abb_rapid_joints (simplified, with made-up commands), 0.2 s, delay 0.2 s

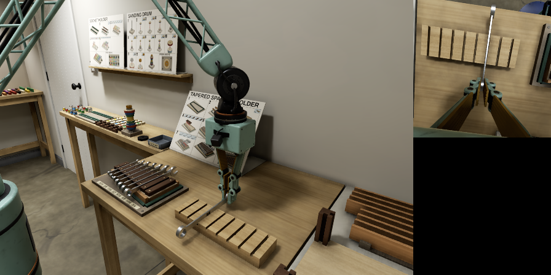R joints 45 37 106 0 36 -45, 564 -531 46, 1 -1 -100, -1 100 -1, 7. Torso joints 86. Base. Camera 12 -930 481, 70 62 -34, 66 -75 -1
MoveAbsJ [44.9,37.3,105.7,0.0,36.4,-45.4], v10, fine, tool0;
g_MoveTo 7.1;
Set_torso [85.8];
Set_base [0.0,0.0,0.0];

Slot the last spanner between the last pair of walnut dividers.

MoveAbsJ [41.1,33.0,109.7,-1.1,37.6,-40.7], v300, fine, tool0;
g_MoveTo 0.0;
Set_base [0.0,0.1,0.0];
